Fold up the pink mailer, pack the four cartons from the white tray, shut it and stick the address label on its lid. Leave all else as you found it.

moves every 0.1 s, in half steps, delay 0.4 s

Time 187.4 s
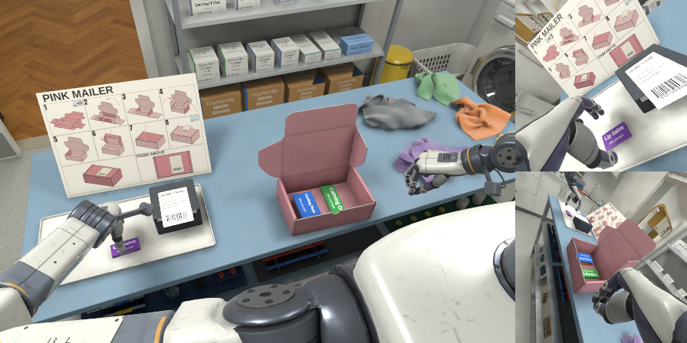C547 R600671396484599507411483541000t515541624i524550625m506550625r490541560l478540555e691613334 L418691372500600500538500407069t515496625i524411626m507412626r490460566l478461560e422606275

L500510500t500499500
Lt501493499i500505499m500504499r500499498l500500499
Lt501485498i499509499m499508498r500500497l500500497
Lt501483498i499509499m499508498
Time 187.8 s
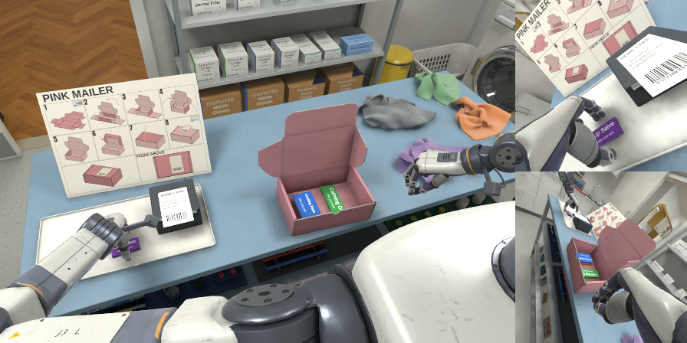C547 R599672396484599507411483541000t515541624i524550625m506550625r490541560l478540555e691613334 L418701372500600500538500407059t515491625i524417626m507417626r490460566l479461559e422611279

Lt501485498i499509499m500509499r500500497l501500497
Lt500489498i500509499m500508499r500500497
Lt500491498i500509499m500508499r500500497l500500498
L500502497t500490498m500508499r500500497l500500498
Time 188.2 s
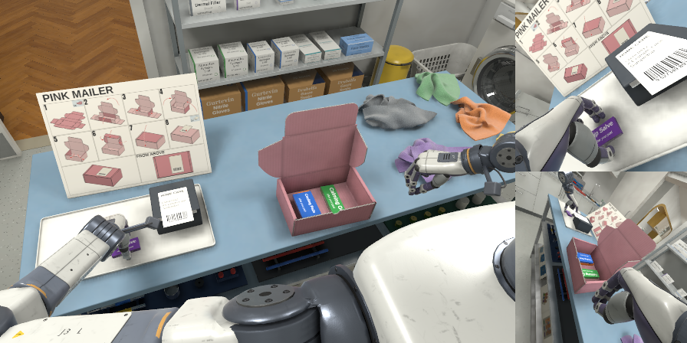C547 R600671396484598507411483541000t515541624i524550625m506550625r490541560l478540555e691613334 L418702373500600500538500407047t515484624i523421625m506422624r490460565l479461558e422611279

Lt501488498i500508499m500508499l500500498
Lr499499497l500499498
Lt501487497m500508498l500499498
hold
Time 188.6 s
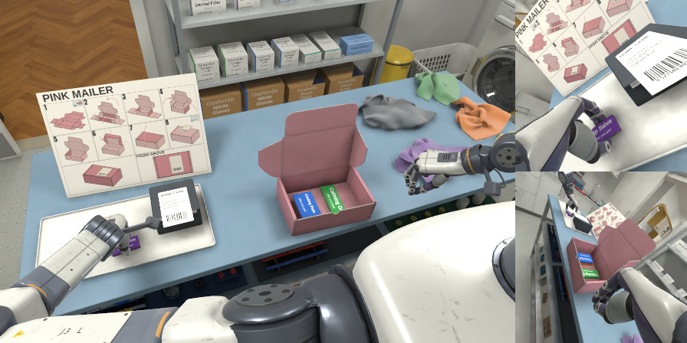C547 R599671396484599507411483541000t515541624i524550625m506550625r490541560l478540555e691613334 L418702373500600500538500408031t516474623i523428625m506429624r491460561l479461555e423611279

hold
L500476500r500499499l500499499
L502448499
L504414502500502500500
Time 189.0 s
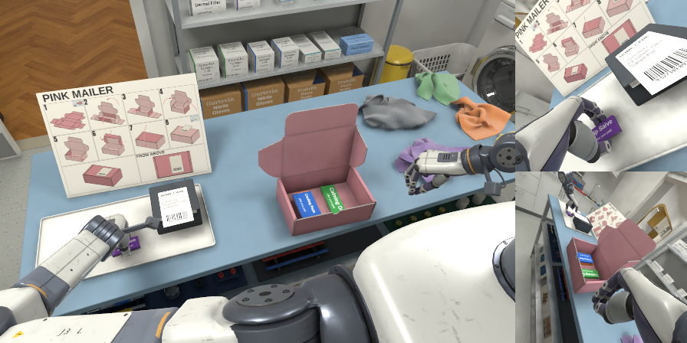C547 R599671396484599507411483541000t515541624i524550625m506550625r490541560l478540555e691613334 L418702373500600500538500408030t516474624i524429625m507429625r490459558l479460552e422611279

L515398503499508498500i499507499m499508498r500498499
L546402510500524500500
L580424519500544500500
L609450526499560498500
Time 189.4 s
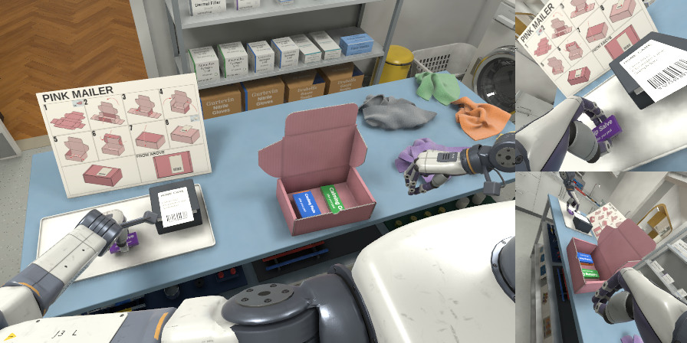C547 R599672396484599507411483541000t515541624i524550625m506550625r490541560l478540555e691613334 L418696372500600500538500407030t516474624i524429625m507430625r490459557l478459551e422609277

L625468530499568498500
L633486531499572498500
L636494531502574499500
L636500531502574499500e510532568
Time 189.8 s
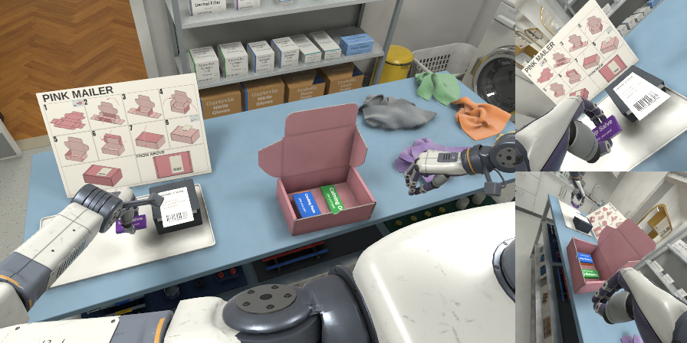C547 R599671396484599507411483541000t515541624i524550625m506550625r490541560l478540555e691613334 L429677375499600500517500401030t516474624i524429625m506430625r490457556l478459551e421602274

L639500531500574500500t502486497l500499500
L636502531499574498500
L636502531499574498500
L637500533500572500500
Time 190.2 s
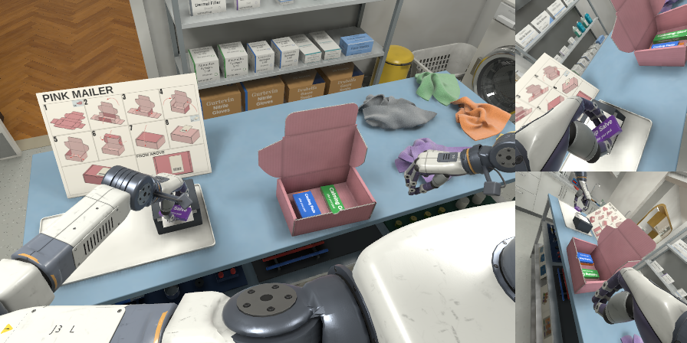C547 R599671396484599507411483541000t515541624i524550625m506550625r490541560l478540555e691613334 L456675381500600500467500406030t516475624i524429625m506430625r490457556l478459551e422606281

L635500534500564500500e552534609
L635502537500550500500e560526610
L630504543500534500500
L630504546500524500500
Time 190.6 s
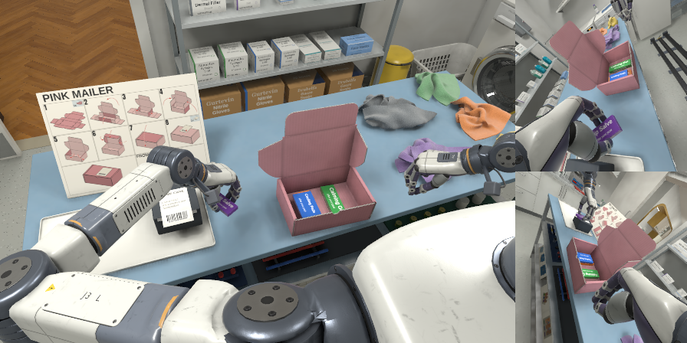C547 R599671396484599507411483541000t515541624i524550625m506550625r490541560l478540555e691613334 L484675387500600500424500435030t517475624i524429625m506430625r490457556l478458551e426614299

L631504548502518499500
L628506547502514499500
L624508545502512499500e591508578
L614510538500508500500
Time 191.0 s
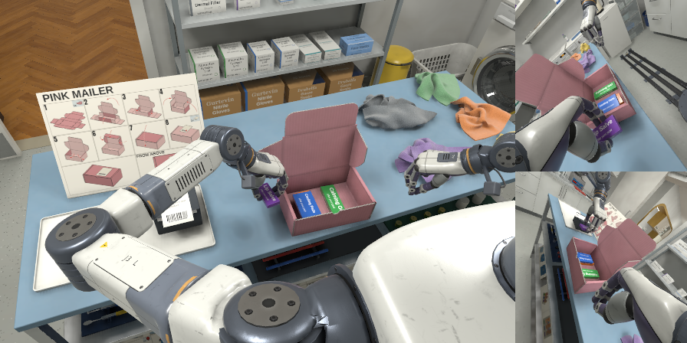C547 R599672396484599507411483541000t515541624i524550625m506550625r490541560l478540555e691613334 L511675396499600499407499463030t517475624i524429625m506430625r490457556l478458551e438621321

L600512531500504500500
L591516526
L583516522
L553510512
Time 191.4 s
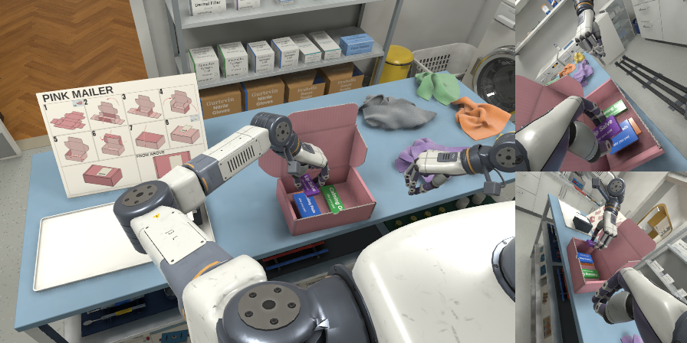C547 R599671396484599507411483541000t515541624i524550625m506550625r490541560l478540555e691613334 L538677405500600499404500473030t517475624i524429625m506430625r490457556l478458551e457624339

hold
hold
Lt500486496
hold
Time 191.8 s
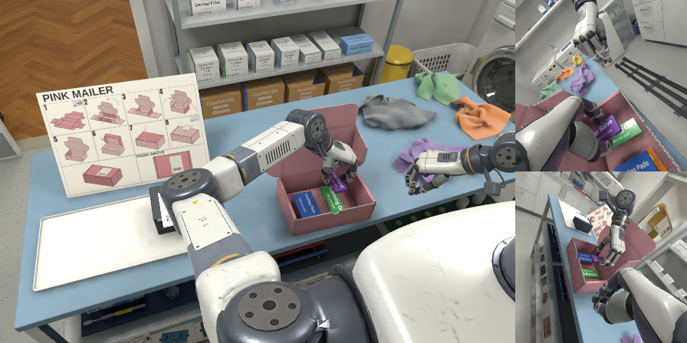C547 R599671396484599507411483541000t515541624i524550625m506550625r490541560l478540555e691613334 L556680410500600499403500474030t517475624i524429625m506430625r490457556l478458551e473626349

hold
L496534498
L490566497
L490580497e510532487
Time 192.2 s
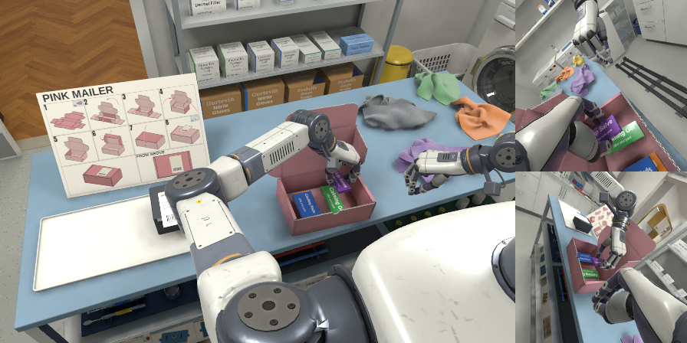C547 R599671396484599507411483541000t515541624i524550625m506550625r490541560l478540555e691613334 L556680410500600499404500473030t517475624i524429625m506430625r490457556l478458551e475626349

L496570501e514524492
L500556500
L500542500
L500522500
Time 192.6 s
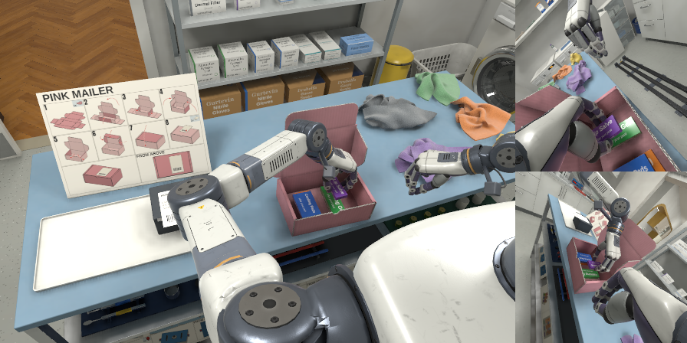C547 R600671396484599507411483541000t515541624i524550625m506550625r490541560l478540555e691613334 L555688410500600499404500473030t517475624i524429625m506430625r490457556l478458551e476630348

L500508500
hold
hold
Lt500489497i499504499m500506498
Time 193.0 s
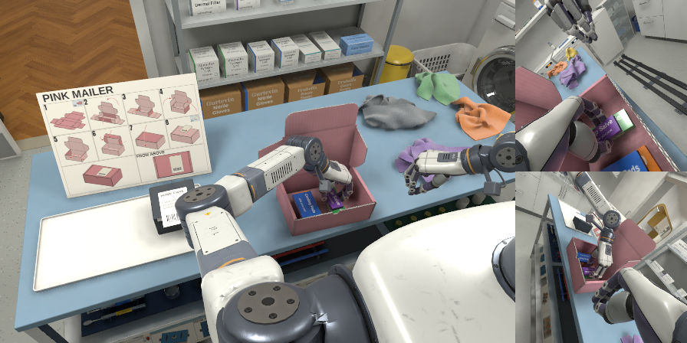C547 R599671396484599507411483541000t515541624i524550625m506550625r490541560l478540555e691613334 L555698410500600499404500473030t517475624i524430625m506430625r490457556l478458551e479634347

Lt500496500i500501500m500502500
Lt500501500i500499500m500499500
Lt500503500i500496500m500496500
Lt500504500i500494500m500495500
Lt499510500i500488500m500489500r500502504l501502503
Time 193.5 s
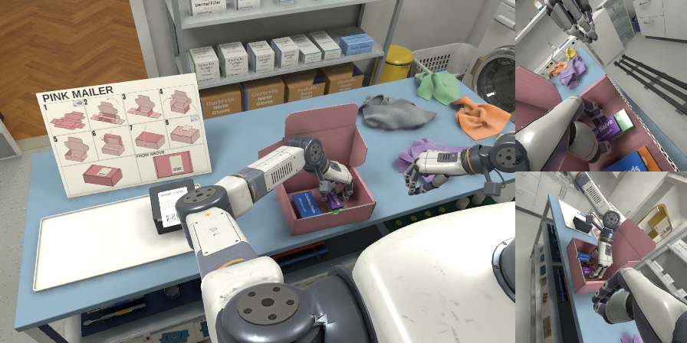C547 R599671396484599507411483541000t515541624i524550625m506550625r490541560l478540555e691613334 L555698410500600500404500474030t516475624i523430625m506431624r490457556l478458551e479634347

Li500487501m500488501r500501503l500501503
Li500493500m500488501r500502506l500501504
Li501500500m500492501r500500504l500501502
Li500502500m500500501r500500504l501502504
